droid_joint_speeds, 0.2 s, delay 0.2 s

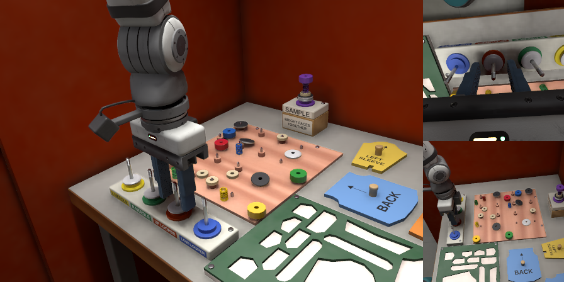R joints 8 32 131 1 18 23, 448 -54 45, 0 0 -100, 53 85 0, 41. Torso joints 526. Base. Camera 7 -243 368, 86 25 -45, 23 -97 -9

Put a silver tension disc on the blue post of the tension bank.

[0.22, 0.14, -0.56, -0.01, 0.42, -0.21, 0.62, 0.000, 0.000, 0.000, 0.00]
